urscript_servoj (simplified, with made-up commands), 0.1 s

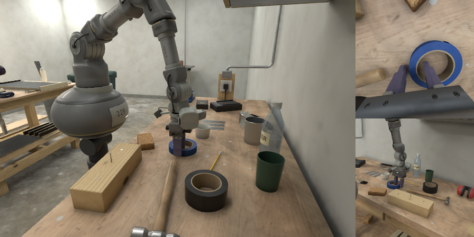R joints 14 58 -2 107 5 16 -20, 467 -120 23, 0 0 -100, 0 100 0, 43. Torso joints 292. Camera 653 -782 388, -26 91 -33, 96 27 -1
servoj([0.2408, 1.0074, -0.0314, 1.8632, 0.0931, 0.2758, -0.3488])
rq_move(140)
set_torso([0.292])

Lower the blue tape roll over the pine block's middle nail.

servoj([0.2417, 1.0194, -0.0300, 1.8582, 0.0933, 0.2659, -0.3491])
